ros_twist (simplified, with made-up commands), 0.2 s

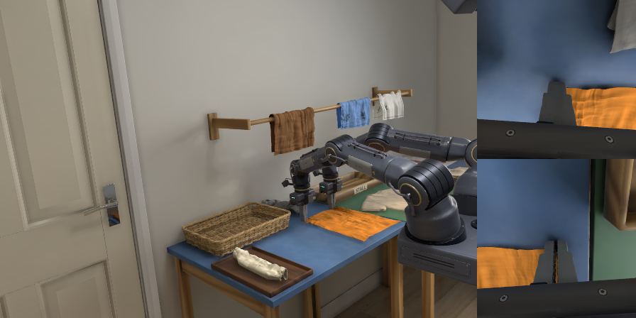R 664 -157 14, 0 0 -100, 0 -100 0, 3. L 664 34 14, 0 0 -100, 0 -100 0, 0. Base. Camera -456 1273 631, 76 -62 -20, -64 -76 -9

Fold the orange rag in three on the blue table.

right_twist: {linear: {x: 0.000, y: 0.004, z: 0.000}, angular: {x: 0.00, y: 0.00, z: 0.00}}
right_gripper: {position: 0.006}
left_twist: {linear: {x: 0.005, y: -0.004, z: 0.000}, angular: {x: 0.00, y: 0.00, z: 0.00}}
left_gripper: {position: 0.002}
cmd_vel: {linear: {x: 0.000, y: 0.000}, angular: {z: 0.00}}
